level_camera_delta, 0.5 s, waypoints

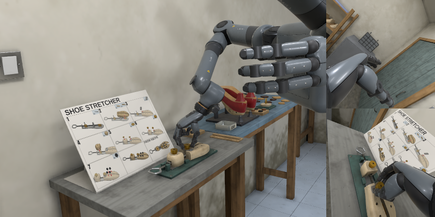R 71 398 1125, -1 100 2, -100 -1 2, 22, tips 17 30 123, 26 69 124, 6 70 124, -13 40 67. L 145 35 475, -89 5 46, 46 -1 89, 96, tips 17 13 122, 29 -106 123, 6 -107 125, -18 -107 121. Base. Camera 465, -1 22 98, 100 6 0

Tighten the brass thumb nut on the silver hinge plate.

R499500500500506500499t500499500i500494500m500500501r500500501 L499501499500500500500m500500500 B500500500
